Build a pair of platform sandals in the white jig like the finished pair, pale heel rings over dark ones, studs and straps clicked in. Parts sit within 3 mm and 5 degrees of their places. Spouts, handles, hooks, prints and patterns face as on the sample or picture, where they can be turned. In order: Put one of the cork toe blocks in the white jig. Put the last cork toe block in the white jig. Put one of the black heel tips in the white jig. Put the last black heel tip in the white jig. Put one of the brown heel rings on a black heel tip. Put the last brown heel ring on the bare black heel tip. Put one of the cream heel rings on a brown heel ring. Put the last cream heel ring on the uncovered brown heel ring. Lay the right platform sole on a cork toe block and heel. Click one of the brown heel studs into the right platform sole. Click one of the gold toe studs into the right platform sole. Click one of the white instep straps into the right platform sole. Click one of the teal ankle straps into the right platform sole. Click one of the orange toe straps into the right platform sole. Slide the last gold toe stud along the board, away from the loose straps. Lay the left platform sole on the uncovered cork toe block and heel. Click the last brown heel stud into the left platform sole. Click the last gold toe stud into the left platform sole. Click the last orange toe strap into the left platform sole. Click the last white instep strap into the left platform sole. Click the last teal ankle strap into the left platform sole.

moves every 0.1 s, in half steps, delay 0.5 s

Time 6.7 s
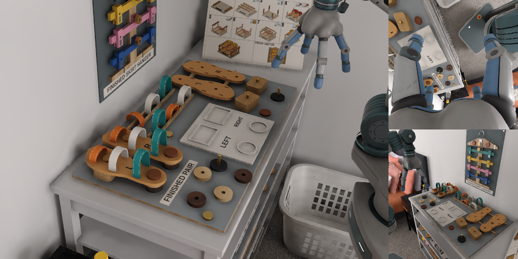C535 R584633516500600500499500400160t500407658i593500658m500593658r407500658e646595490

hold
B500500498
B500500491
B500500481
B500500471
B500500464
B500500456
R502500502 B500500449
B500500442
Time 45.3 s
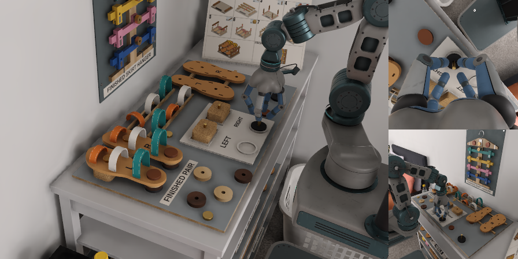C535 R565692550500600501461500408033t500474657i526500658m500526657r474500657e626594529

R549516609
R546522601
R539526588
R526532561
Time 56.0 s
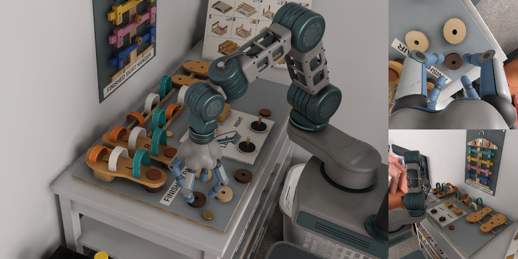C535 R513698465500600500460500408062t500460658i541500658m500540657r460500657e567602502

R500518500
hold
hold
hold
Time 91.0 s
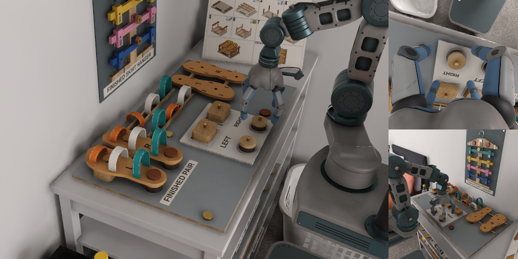C535 R562690555500600500419500441125t500427658i571500658m500571658r429500658e622594530

R467506612502514500500
R467508612502514500500
R469508612502514500500
R467506612502514502500
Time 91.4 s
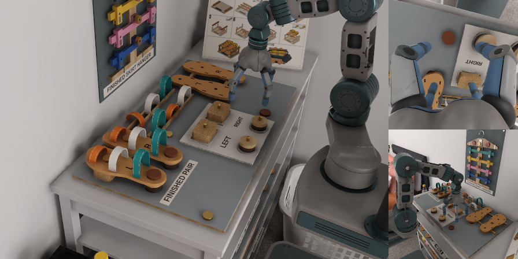C535 R557689576500600499415500447130t500425658i575500657m500574658r426500657e613595537

R467508610502512502500
R470514604502510500500
R471522590502508500500
R480528559
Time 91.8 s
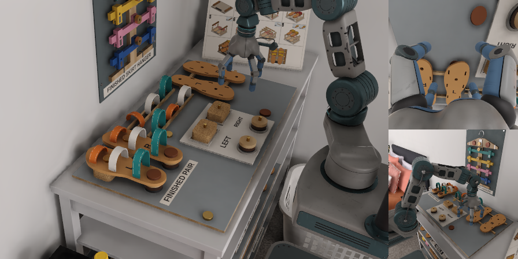C535 R550690599501600499410500456130t500425658i575500657m500575658r426500657e600601550

R490530529
R493520510504500502500
hold
hold
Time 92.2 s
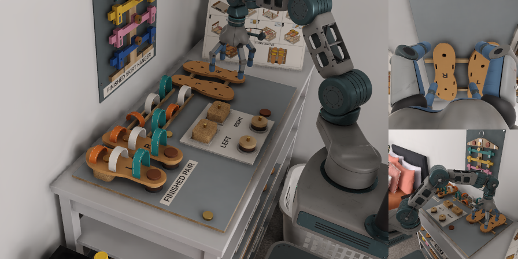C535 R543693624501600498407500464130t500425658i575500657m500575658r426500657e586615569

hold
hold
hold
hold
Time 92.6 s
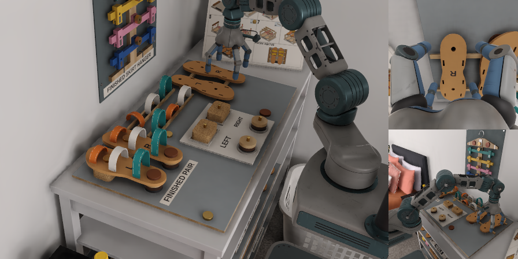C535 R542697628500600500406500465130t500425658i575500657m500575658r426500657e584619571

R502510500
R502522500
R500530500
R500530498500502500500
R500524498
R500516500500500500500
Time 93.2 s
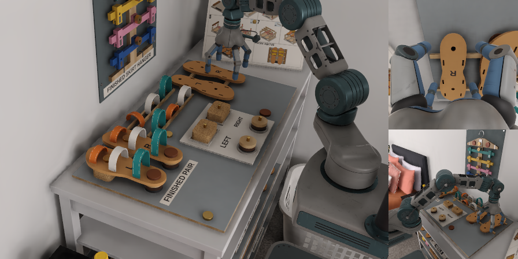C535 R542697628500600500406500465130t500425658i575500657m500575658r426500657e584619571

R500510500
hold
hold
hold
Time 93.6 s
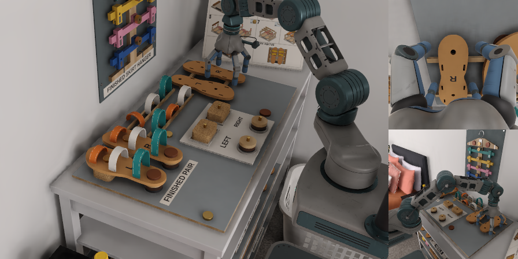C535 R542704628500600500406500466130t500425658i575500657m500575658r426500657e584620572

Rt500511500i487500500m500488500r513500500
hold
Rt500510500i488500500m500489500r512500500
Rt500511500i488500500m500489500r512500500
Rt500511500i488500500m500488500r500500501
Rt500511500i488500500m500488500r498500500
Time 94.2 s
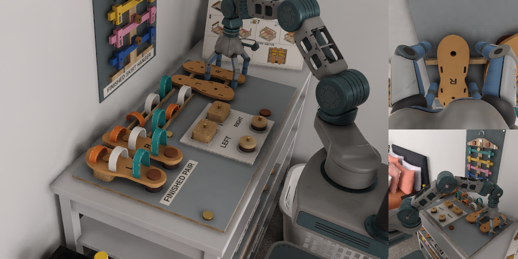C535 R542705628500600500406500466130t500425658i575500657m500575658r426500657e584621572

Rt500500499i499500500m500499500r503500500
Rt500509498i485500498m500487498r523500497
Rt500521495i468500492m500472493r539500492
Rt500528493i457500486m500460488r547500487
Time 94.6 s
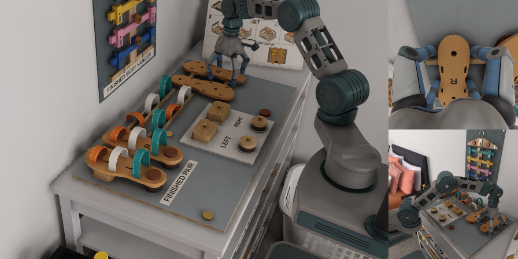C535 R542705628500600500406500466104t500439658i560500657m500562658r439500657e584621573

Ri457500486r542500488
hold
Ri458499487
Rr541499488
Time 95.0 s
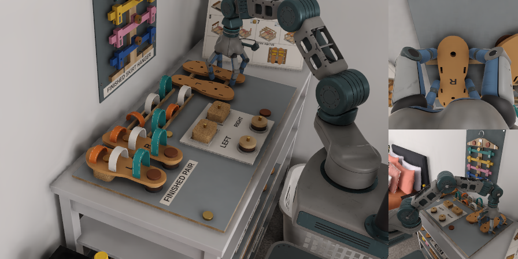C535 R542705628500600500406500466092t500444657i556500658m500556658r440500658e584621572

hold
Rt500477500i516500500m500516500r484500500
Rt500472499
Rt500472498m500516500r484500499
Rt500483498i516500499m500516499r484500498
Rt500499500r490500499
Rt500505502i507500500m500508500r495500500
Rt500507502r500500501
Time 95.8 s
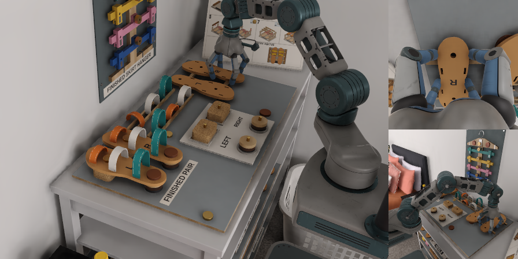C535 R542705628500600500406500466089t500445657i554500657m500553657r443500658e584621573

hold
hold
hold
Rt500505500i494500500m500494500r505500500
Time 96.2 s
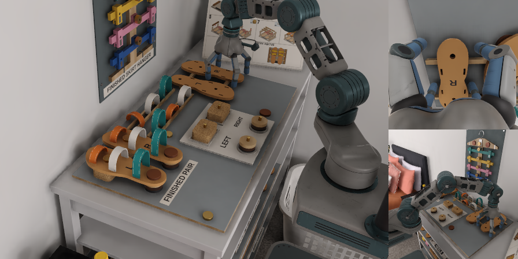C535 R542705628500600500406500466137t500416656i574500657m500573657r423500657e584621572

hold
Rt500505500m500494500r505500500
Rt500505500i494500500m500495500r505500500
Rt500501500i498500500m500498500r502500500
Rt500507501i488500501m500489501r511500501
Rt500501500i498500500m500498500r501500500
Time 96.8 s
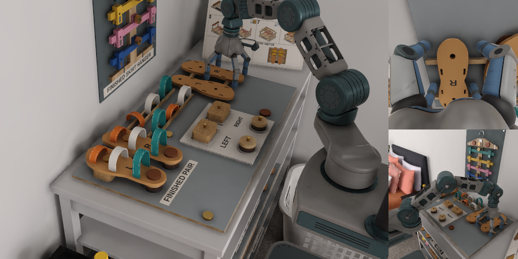C535 R542705628500600500406500466132t500424657i576500657m500576657r424500657e584621572

Rt500507500i490500500m500490500r510500500
Rt500499500i503500500m500503500r498500500
Rt500499500r498500500
hold
hold
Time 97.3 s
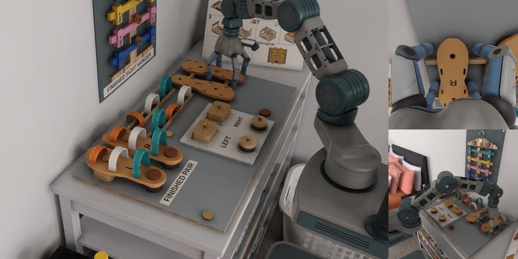C535 R542705628500600500406500466117t500431658i568500658m500568658r431500658e584621572

hold
Rt500511500i489500500m500489500r511500500
hold
Rt500511500i489500500m500489500r511500500
Rt500512500i489500500m500489500r500500499
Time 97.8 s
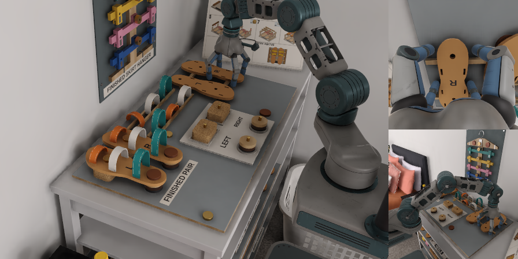C535 R542705628500600500406500466115t500433658i567500658m500567658r433500658e584621572

Rt500504499i493500499m500493499r507500499
Rt500513497i477500495m500478495r525500495
Rt500524493i462500488m500464489r541500489
Rt500527492i458500486m500461487r542500487
Rt500526493
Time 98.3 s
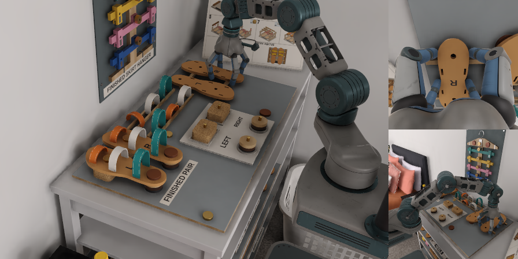C535 R542705628500600500406500466091t500446658i556500658m500556658r442500658e584621573

hold
Rt500525494
hold
hold
R500488500
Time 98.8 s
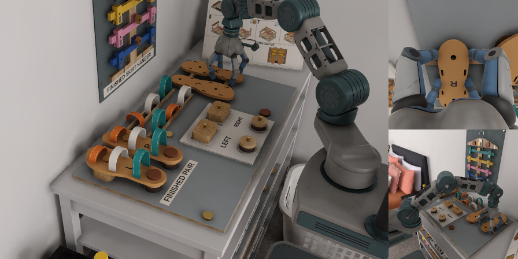C535 R542705628500600500406500466084t500448657i554500657m500551657r447500657e584621573

R500474496
R505460478
R509454453e528464468
R515460423e541450449
R520470401
R521478389
R521484385
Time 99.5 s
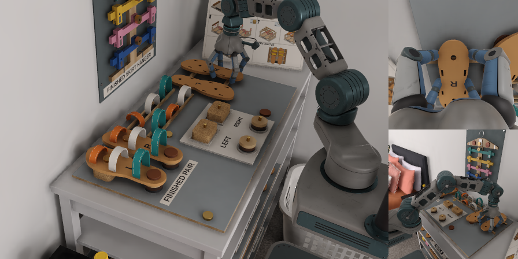C535 R542703628500600500406500466084t500448657i554500657m500551657r447500657e584620572

R523486384
R523486382498498500500i459499487m501463488r539499488
R523484382i459499487m501463488r539499488
R523484384i459499487m501463488r539499488
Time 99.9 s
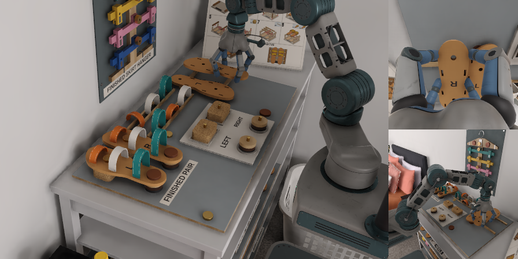C535 R545695613500600501406500466084t500448657i554500657m500551657r447500657e591610561

R521486385i459499487m501463488r539499488
R521488385i459498487m501463488r539498488
R518496399i459498487m501463488r539498488
R515508419i459498487m501463488r539498488
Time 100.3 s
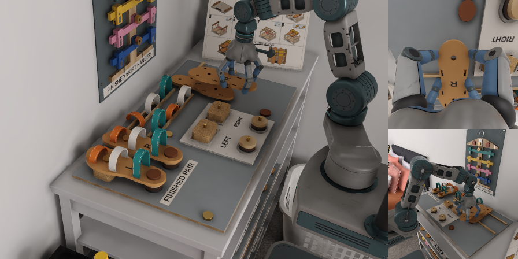C535 R550692589500600501406500465084t500448657i554500657m500551657r447500657e602599546

R509518449i459498487m501463488r539498488
R503522476i459498487m501463488r539498488
R502514492i459498487m501463488r539498488
R500504498i459498487m501463488r539498488
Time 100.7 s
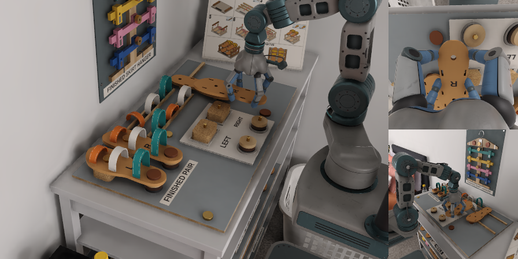C535 R554689564500600501406500465084t500448657i554500657m500551657r447500657e614595534

Ri459498487m501463488r539498488
R500500500i459498487m502463488r539498488
Ri459498487m502463488r539498488
Ri459498487m502463488r539498488
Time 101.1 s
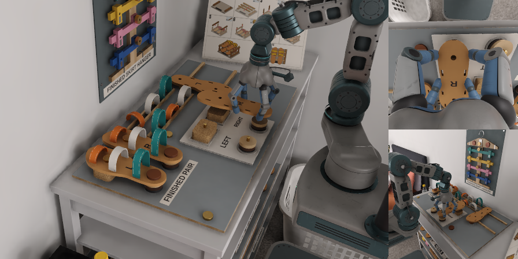C535 R557692552500600501406500465084t500448657i554500657m500551657r447500657e617594531

Ri459498487m502463488r539498488
Ri459498487m502463488r539498488
Ri459498487m502463488r539498488
Ri459497486m502463487r539497487
Ri459497486m502463487r539497487
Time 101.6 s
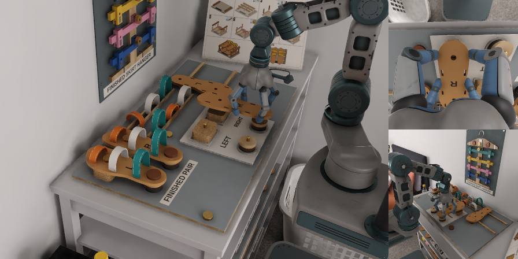C535 R557693552500600500406500465084t500448657i554500657m500551657r447500657e617594531

R498506500500500502500i459497486m502463487r539497487
R498512500i459497487m502463488r539497488
R500514500i459497486m502463488r539497487
R500514500i459497486m502463488r539497487
R500514500i459497486m502463488r539497487
R500512500i459497486m502463488r539497487
R500512500t500524494i459497486m502463488r539497487
R500512500i459497486m502463488r539497488
Ri459497486m502463488r539497488
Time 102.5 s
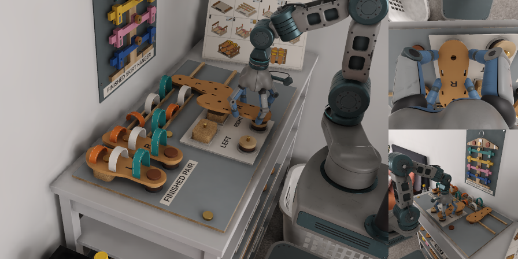C535 R556695552500600500406500465084t500448657i553500657m500551657r447500657e616594531

Ri459497486m502463488r539497488
Ri459497486m502463488r539497487
Ri459497486m503464488r539497488
Ri459497486m503464488r539497488
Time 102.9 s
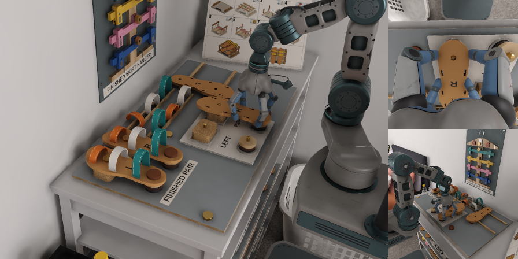C535 R556698552500600500406500465084t500448657i553500657m500551657r447500657e614594532

Ri459497486m503464488r539497488
Rt500499500i488498498m501492498r511499498
Rt500472499i516500500m500516500r484500500
Rt500472499m500516500r484500500
Rt500472496i516500499m500516499r484500499
R500502500t500495500i514500499m500515499r486500499
Rt500506502i507500500m500509500r493500500
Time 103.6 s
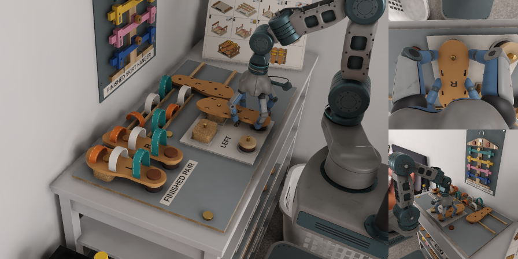C535 R557699552499600500406499465084t500448657i553500657m500551657r447500657e614594532

Rt500510503i503500501m500504501r498500501
Rt500507501i499500500m500500501
Rr502500500
Ri499500500m500499500r501500500
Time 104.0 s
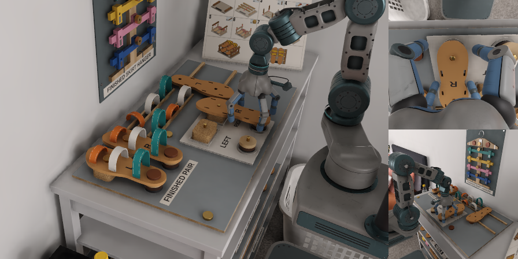C535 R557699552499600500406499465131t500417655i569500657m500567657r431500657e614594532

hold
hold
R500488500
R500476500
R500462500
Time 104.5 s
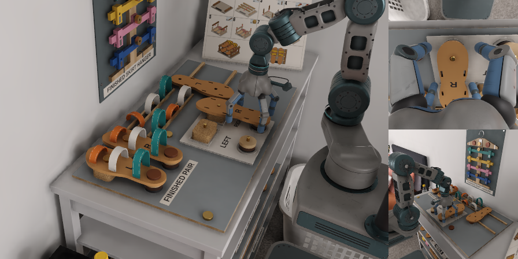C535 R557699552499600500406499465126t500427657i573500657m500573657r427500657e614594532

R500456500
R498460500
R500472500
R500486500
hold
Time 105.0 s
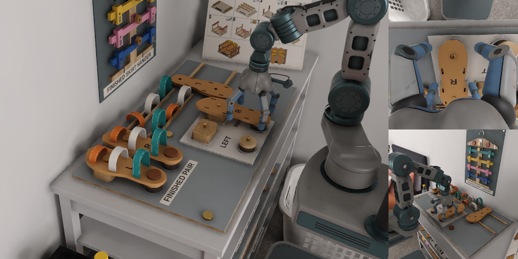C535 R557696552499600500406499465126t500427657i573500657m500572657r427500657e615594532

hold
hold
Rt500497501i508500500m500503501r493500500
Rt500494502i523500497m500509502r477500497
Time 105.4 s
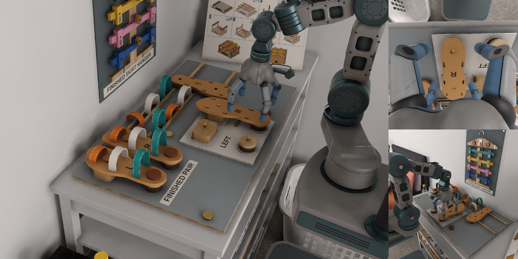C535 R557688552499600500406499465126t500427657i573500657m500573657r427500657e620594530

Rt500487501i537500490m500515501r463500490
Rt500486500i541500482m500513500r459500482
Ri529500484m500510499r471500484
Rt500492499m500507499
Ri507500495r494500495
hold
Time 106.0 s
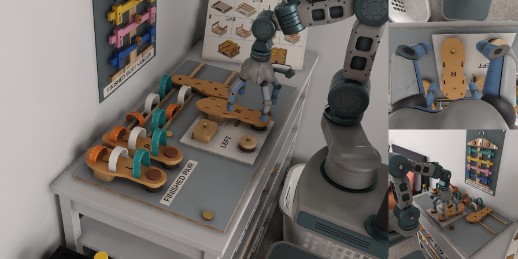C535 R557688552499600500406499465133t500424658i581500657m500576658r419500657e619594530

R500496500t500506500m500494500r498500499
R504482506t500512500m500488500
R511466515500502500500t500511500m500489500
R530460540500508500500t500510499m500490499
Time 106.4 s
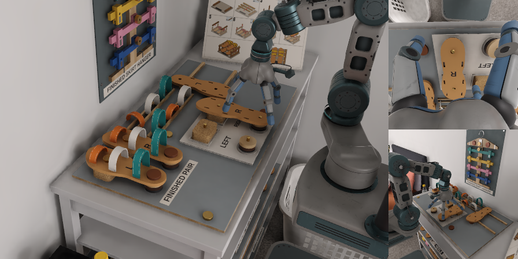C535 R557688552499600500406499465160t500409658i621500641m500591658r379500641e619594530

R550466565500516500500t500511499m500490499
R563492578500522500500t500511500m500489500
R563524578500522498500t500512500m500488500
R543560555500516498500t500512500m500488500e493500524
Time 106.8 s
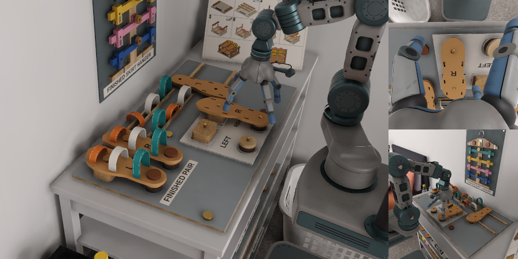C535 R557687553499600500406499465155t500413658i624500638m500587658r376500638e620594530

R522582529502510500500t500512500m500488500
R509574510t500512500m500488500
R500552502t500512500m500488500
R498526500t500512499m500488500
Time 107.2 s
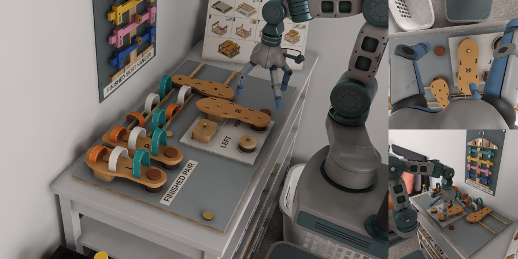C535 R566681565499600500403499475127t500428657i624500638m500574657r376500638e626594529

R500508498t500512489m500488496
R500500498500500500500t500512480m500488487
Rt500511474m500489481
Rt500504488m500489475
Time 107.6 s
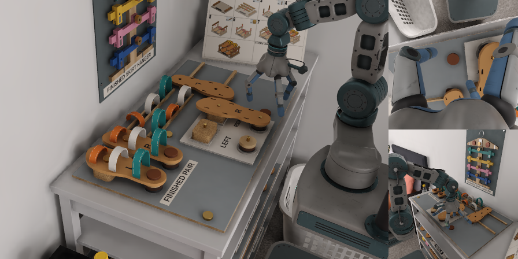C535 R573696573500600500401500483094t500445658i624500638m500558658r376500638e622595535

Rt500503491m500496488
Rm500496489
Rt500503497i499500501m500498501
Rt500500499i500500499m500499495
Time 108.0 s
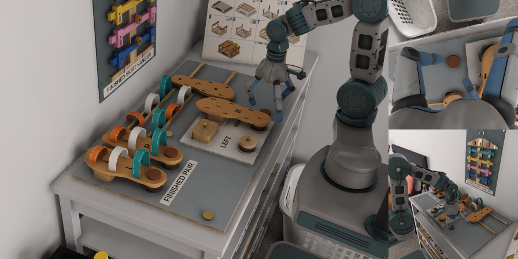C535 R573698573500600500401500483065t500460646i624500638m500544653r376500638e621595535

Rt500502499i499500501m500498499r501500501
R500502500t500503498i495500504m500495497r504500504
R500516500t500499500i501500500m500500498r500500499
R500530500
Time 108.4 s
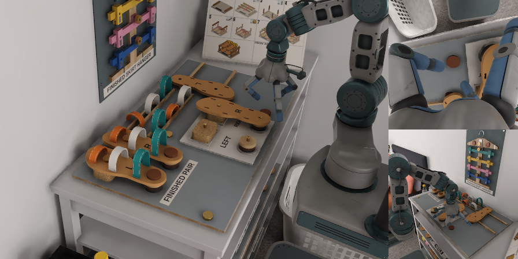C535 R573698573500600500401500483049t500466630i624500638m500535632r376500638e621595535

R500542502
R500548502
R500544500
R500534500
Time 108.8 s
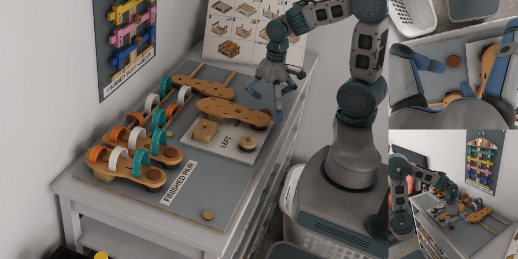C535 R573698573500600500401500483044t500469628i623500639m500532630r377500639e621595535

R500524500
R500518500
R500516500
R500514500
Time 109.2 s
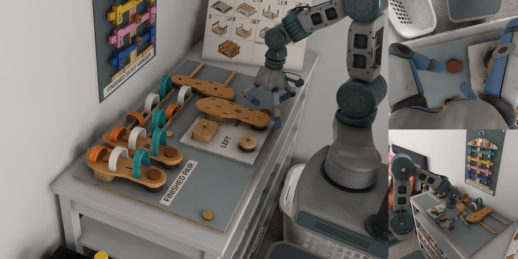C535 R573707573500600500401500483047t500467628i624500638m500533628r376500638e617596538

R500512500498500498500
hold
Rr503500503
hold
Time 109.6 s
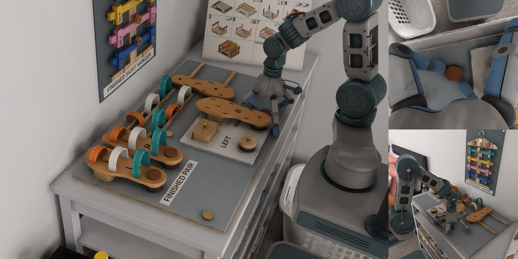C535 R573713573499600500401500483047t500466628i624500638m500533628r375500637e613597541

Rt500505499m500495500
hold
Rt500505499m500495499r503500502
Rt500505500m500495500
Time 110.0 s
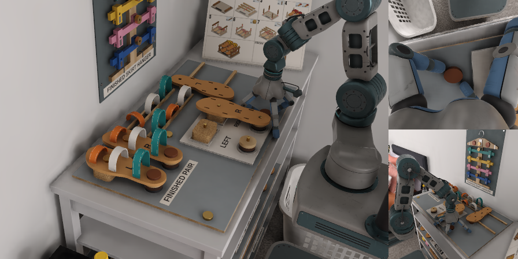C535 R573714573500600502402500483047t500466628i625500637m500533628r373500636e613597541

Rt500505500m500495500
Rt500505500m500495500r503500503
Rt500500499m500499498
R500506500494502498500t500501498i495500504m500497497r505500504
Ri493500507r508500507
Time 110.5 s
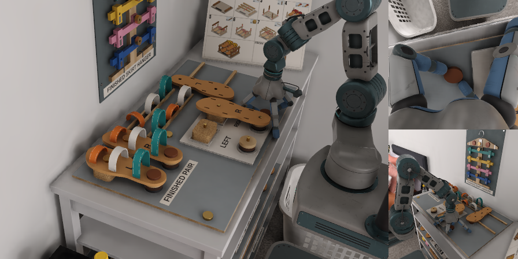C535 R573714573500600502402500483037t500472627i625500637m500528627r373500635e613597541

Rt500502499
Rr508500507
Ri493500506
Ri492500506
R500506500i493500506m500498500
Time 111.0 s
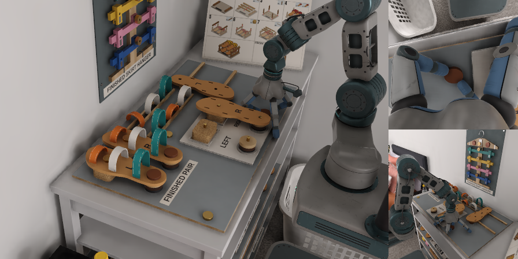C535 R573714573500600502401500483031t500475627i625500637m500525627r374500636e613597541

R500500500
R500494500
R500488500t500502499i493500506
R500484500i493500505m500498499r507500506
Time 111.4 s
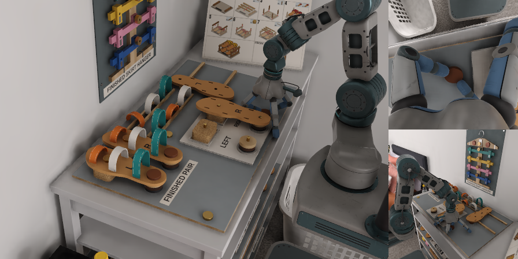C535 R573714573500600502402500483029t500476626i623500639m500524626r374500636e613597541

R498476502i493500505r507500505
R498466502i493500505r507500505
R500446498i493500505r506500505
R497426490i493500505
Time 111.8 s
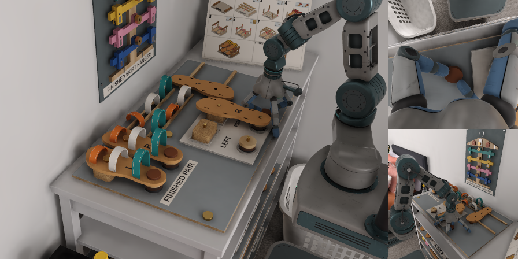C535 R573712573500600501402500483028t500476627i620500642m500524627r377500639e614597540

R488418469500498500500i493500505r505500503
R479428443500496500500i494500503r507500504
R471458420i497500501m500497498r506500504
R466492408498496498500
